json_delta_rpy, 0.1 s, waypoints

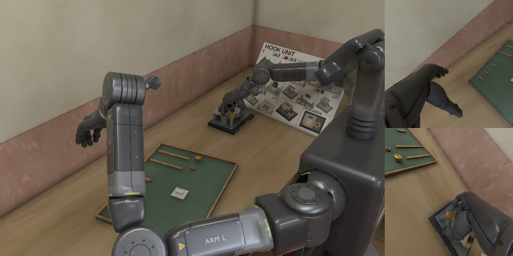R 548 -324 66, -1 0 -100, 87 49 -1, 11, tips 17 29 107, 18 64 107, 7 45 63, -10 43 55, -22 42 50. L 480 333 325, 0 0 -100, -100 0 0, 96, tips 15 12 123, 21 -106 124, 4 -106 125, -13 -107 122, -28 -104 102. Base. Camera -126 750 845, 53 -65 -55, -78 -63 -1

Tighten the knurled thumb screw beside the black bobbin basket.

{"right": {"position": {"x": 1.6, "y": 1.3, "z": 0.0}, "rotation": {"roll": 0.5, "pitch": -0.3, "yaw": 42.6}, "grip": 0.10, "thumb": {"thumb_x": 0.1, "thumb_y": 0.3, "thumb_z": 0.0}, "index": {"index_x": 0.2, "index_y": -0.3, "index_z": 0.1}, "middle": {"middle_x": 0.0, "middle_y": -1.3, "middle_z": 1.1}, "ring": {"ring_x": -0.3, "ring_y": -0.6, "ring_z": 0.2}, "little": {"little_x": 0.6, "little_y": -0.4, "little_z": 0.2}}, "left": {"position": {"x": 0.2, "y": 0.2, "z": 0.1}, "rotation": {"roll": 0.1, "pitch": 0.0, "yaw": 0.1}}}
